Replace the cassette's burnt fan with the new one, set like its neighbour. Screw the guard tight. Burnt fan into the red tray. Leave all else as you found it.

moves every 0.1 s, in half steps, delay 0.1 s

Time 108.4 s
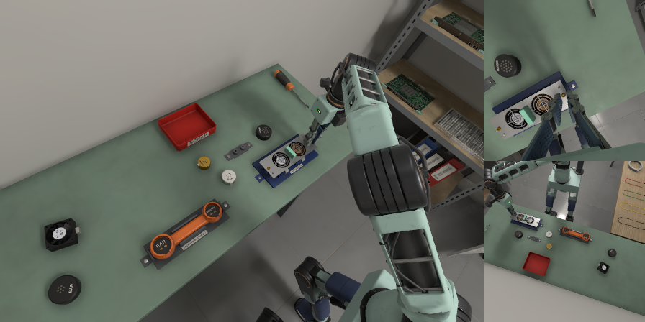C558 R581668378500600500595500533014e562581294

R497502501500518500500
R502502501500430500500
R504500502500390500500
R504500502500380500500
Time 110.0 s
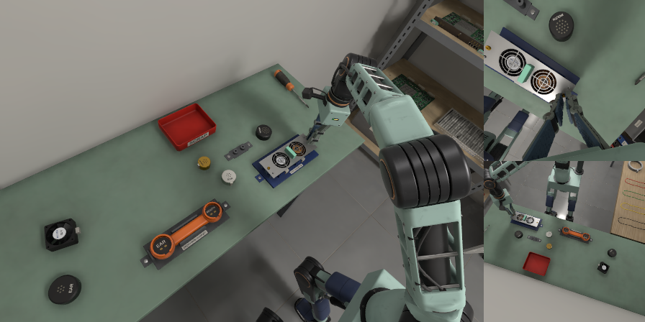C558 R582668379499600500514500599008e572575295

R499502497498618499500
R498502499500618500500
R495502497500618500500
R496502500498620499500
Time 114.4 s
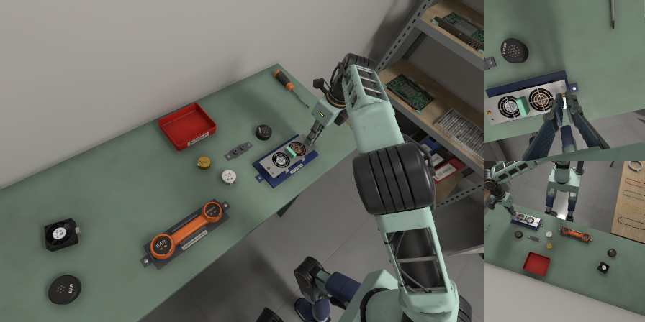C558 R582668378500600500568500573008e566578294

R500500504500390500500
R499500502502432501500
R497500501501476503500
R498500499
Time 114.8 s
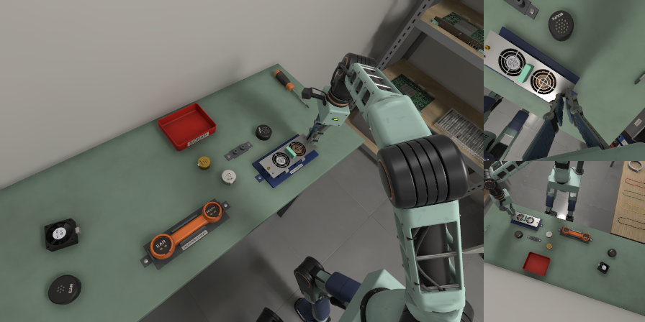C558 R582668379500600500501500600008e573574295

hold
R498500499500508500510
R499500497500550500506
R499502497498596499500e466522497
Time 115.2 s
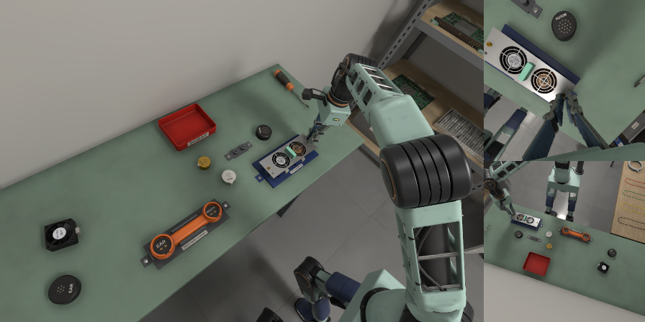C558 R582668379499600500501500600010e573574295

R498502495497618501500
R497500497499618502500
R497500497500618500500
R496502498500620500500
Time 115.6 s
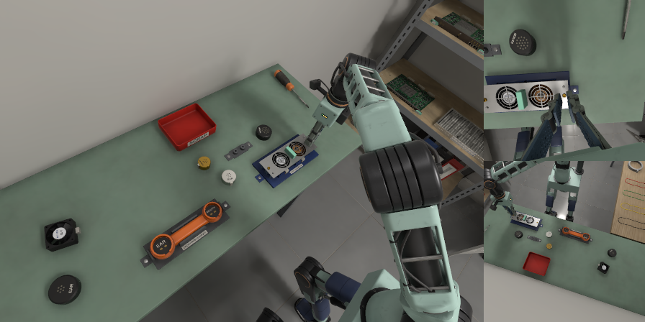C558 R582668378499600500571501570014e566578294

R496502500500620500500e462538500
R496502498497602501486
R497502501498520499500
R504500502500430500500
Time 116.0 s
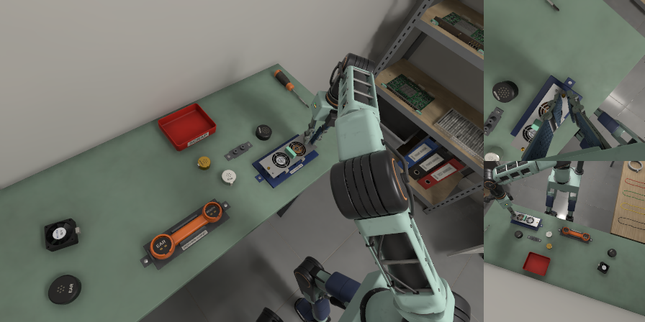C558 R581668378500600500600500492013e559585294

R504500502502388501500
R504500502502380501500
R503500503500380500500
R503500503500382500500
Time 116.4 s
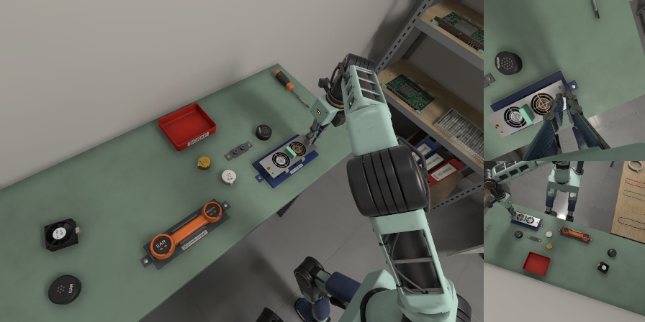C558 R582668378500600500583500557008e564580294

R500500504502380501500e531478503
R500500504502398501510
R497500501500480500506
R499500497499568502500
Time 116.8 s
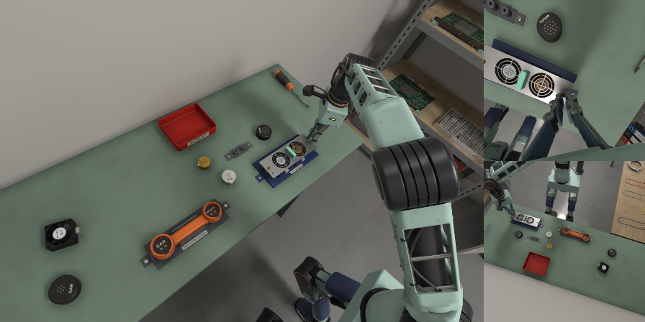C558 R582668379500600500513500599009e571575295

R497502497499610502500
R497500497500620500500
R497500497500620500500
R497500497500620500500
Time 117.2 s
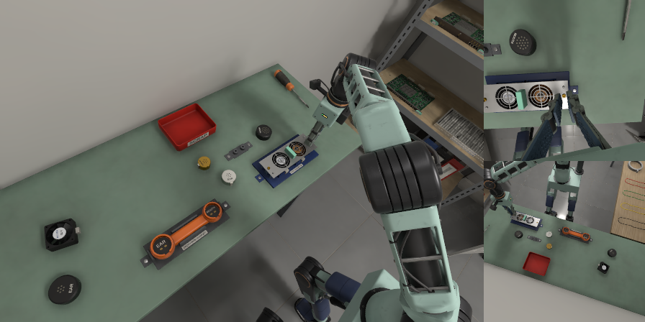C558 R582668378500600500571500570014e566579294

R496500498500620500500
R496500500497604501486e467536505
R499500502500520500500
R504502502500432500500
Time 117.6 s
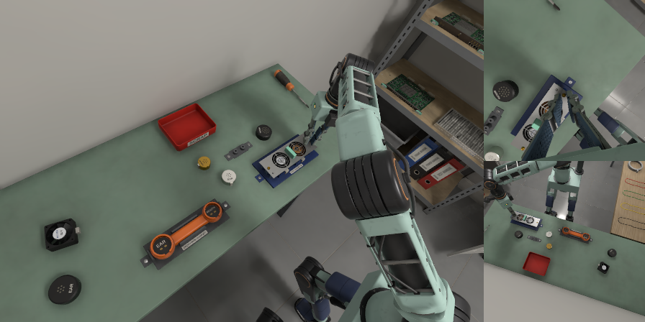C558 R581668378500600500600500493012e558585294

R504502502500390500500
R504502502500380500500
R503502503502378501500
R503502503500380500500
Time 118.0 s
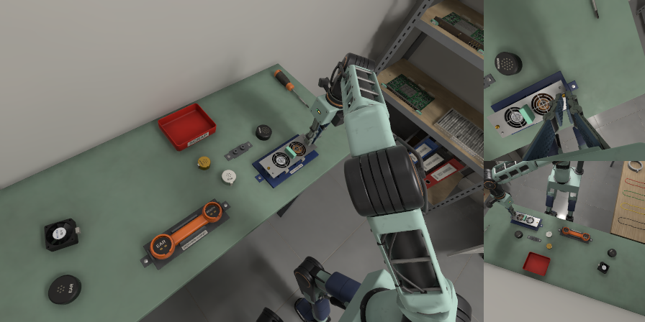C558 R582668378500600500583500556008e564580294

R501502503500382500500
R501502503500396500510
R500502500500482500506
R499502497499570502500
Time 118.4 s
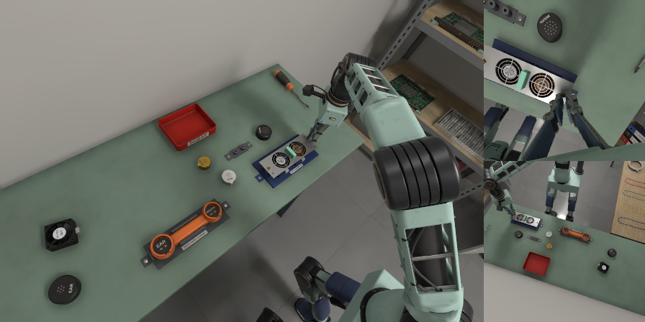C558 R582668379500600500512500599010e571575295

R497500497499612502500
R497500497500618500500e459530494
R496500498500618500500
R496500498500620500500
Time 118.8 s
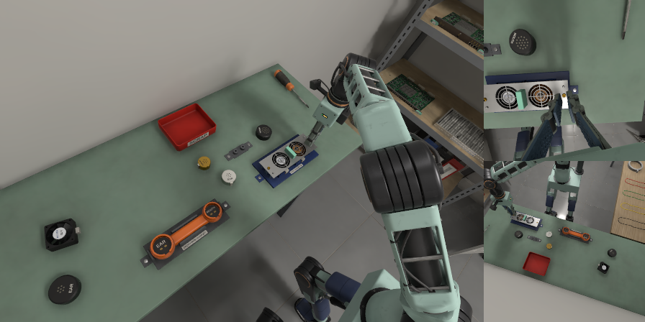C558 R582668378500600500571501570014e565579294

R497500501500622500500
R496500500500604500486
R498502499500520500500
R503500499500430500500
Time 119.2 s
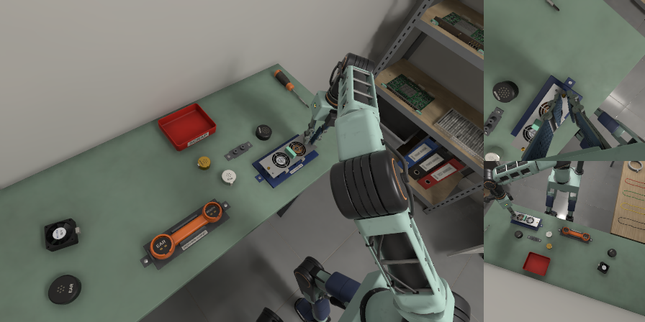C558 R581668378500600500600500492012e558585294

R504500500500388500500
R504500502500380500500
R504500502500380500500e531474504
R503500503500382500500
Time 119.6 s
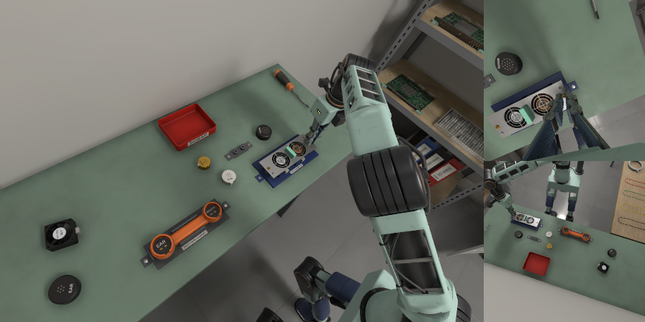C558 R581668378500600500583500556008e564580294

R501500503500384500500
R501500503500390500500
R501500503500428500500
hold
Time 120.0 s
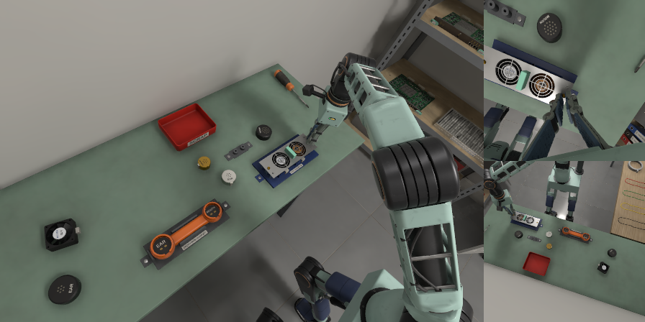C558 R582668379500600500511500599008e571575295

hold
R500500500500500500500
R500500500500508500510
R499500497500550500506
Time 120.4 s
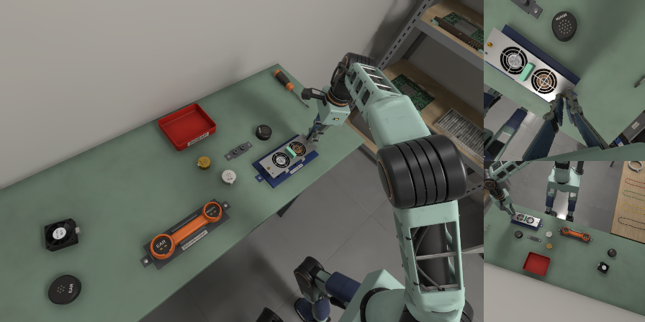C558 R582668379500600500499500600008e572574295

R500500496500594500500
R498500495500614500500
R497500497500620500500
R496502498500620500500e459534499
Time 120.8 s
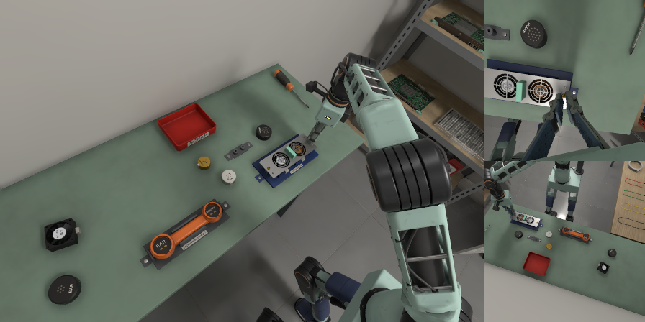C558 R582668378500600500554500584012e568577294

R496502498499618502500
R496500498499618502500
R498500499498602499486
R497500501498520499500
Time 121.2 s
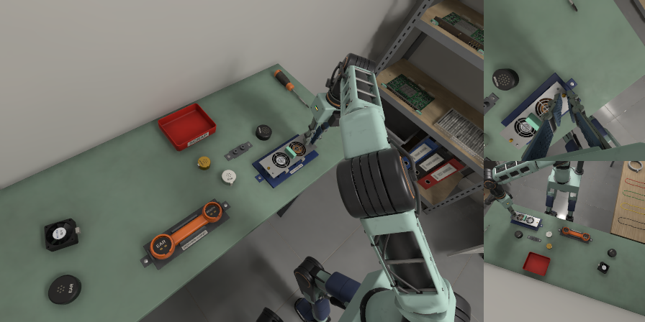C558 R581668378499600500599501510014e560584294

R504500502500430500500
R504500502502390501500
R504500502502380501500
R503500503502378501500e530474501
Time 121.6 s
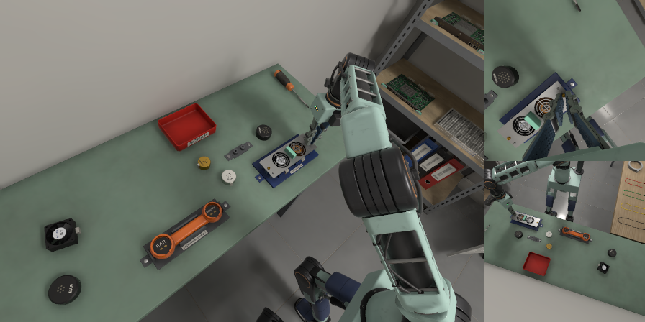C558 R581668378500600500593500536008e562582294

R503500503500380500500
R500500504500380500500
R500500504502398501510
R499500502502480501506
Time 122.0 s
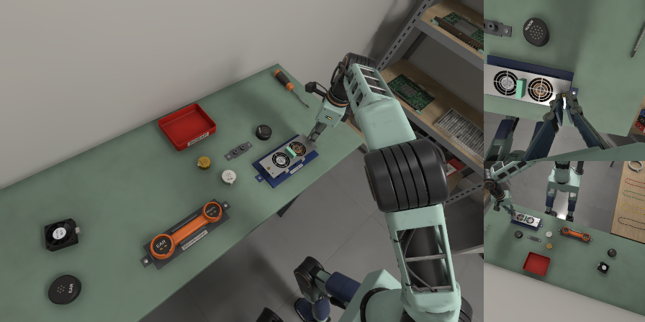C558 R582668379500600499530501595008e569576295

R499502497500568500500
R498502495497610501500
R497500497499618502500
R496500498500620500500
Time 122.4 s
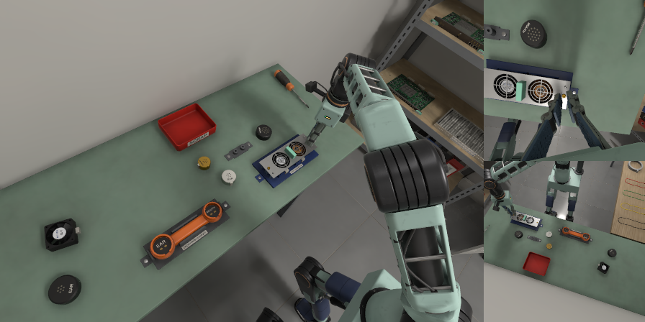C558 R582668378500600500554501584014e567577295

R495500497500618500500
R496500498500620500500
R498500499497602501486e470534504
R500500500500518500500
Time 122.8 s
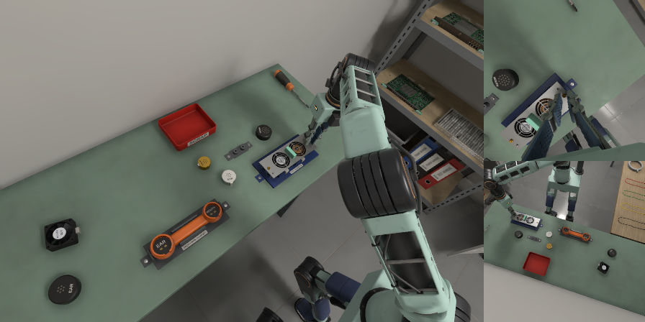C558 R581668378500600500600500510014e560583294

R502502501500430500500
R504500500500390500500
R504500502500380500500
R504500502500380500500
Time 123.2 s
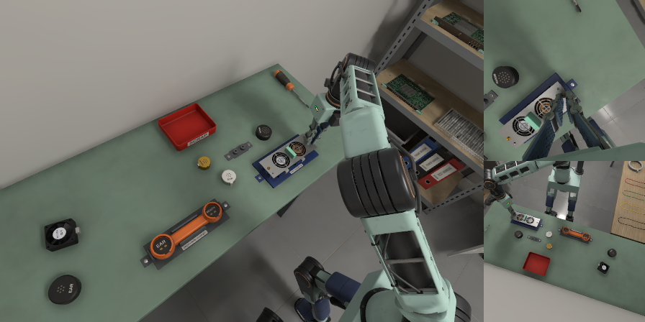C558 R581668378500600500593500536008e562582294

R503500503500380500500
R503500503502382501500
R501500503502400501510
R500500500500480500506
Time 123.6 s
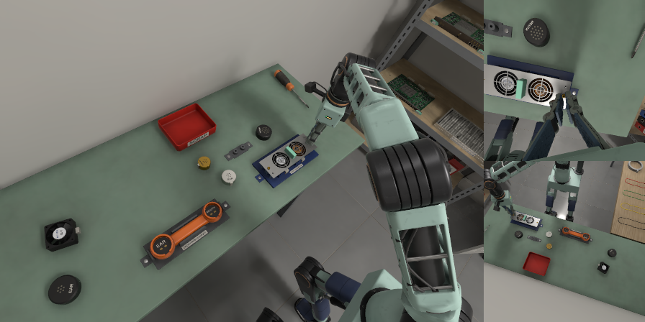C558 R582668379500600500530500595008e570576295

R499500497500570500500e474518499
R497502497499612502500
R497500497499618502500
R496500498500618500500
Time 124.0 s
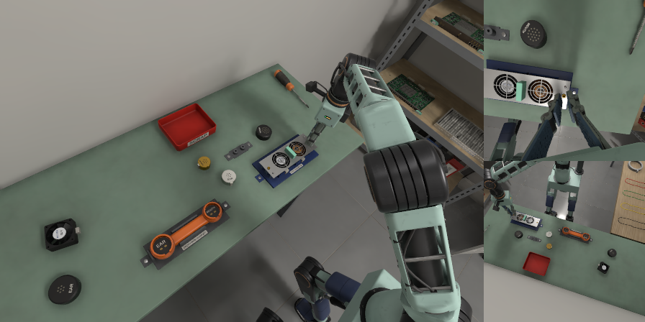C558 R582668378499600500555500584014e567578294

R496500498498618499500
R496500498498618499500
R498500499500602500486
R498500499500522500500e489510499
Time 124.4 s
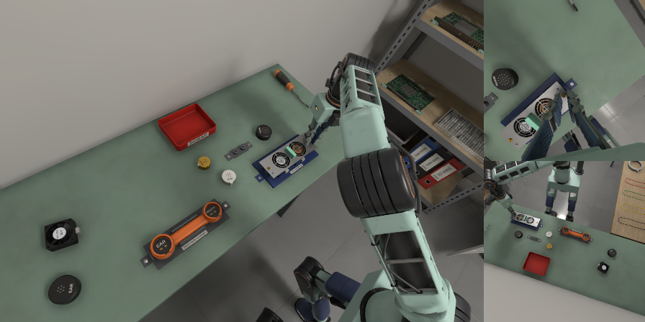C558 R581668378500600500599500511014e560584294

R502500501500430500500
R504500502500388500500
R504500502500382500500
R503500503500380500500
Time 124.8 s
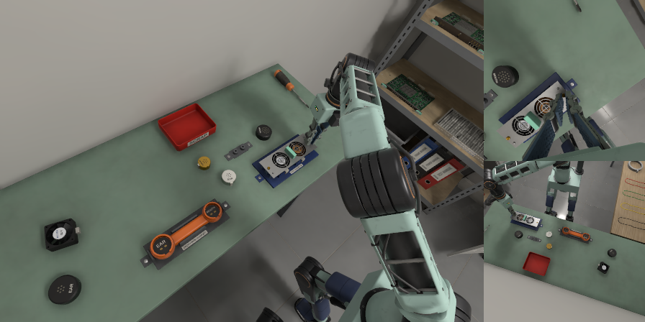C558 R581668378500600500593500536008e562582294

R503500503502380501500
R500500504502380501500
R500500504500390500500
R499500502500430500500
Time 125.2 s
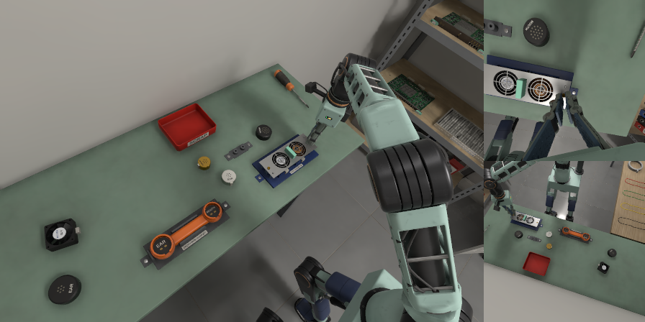C558 R582668379500600500530500595008e570576295

hold
R498500499499496502500
R498500499499500502500
R498500499500508500510
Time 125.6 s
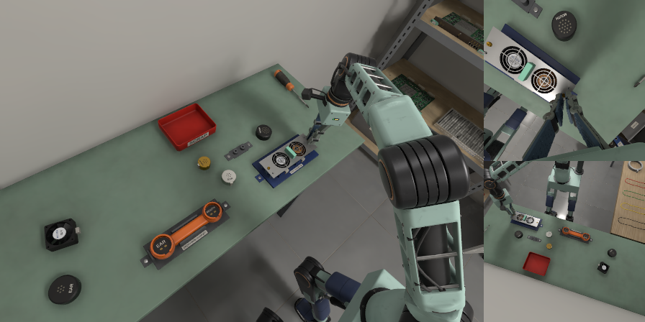C558 R582668379500600500499500600008e573574295

R499500497500550500506e479512497
R499502497499594502500
R499502497500616500500
R499500497498618499500
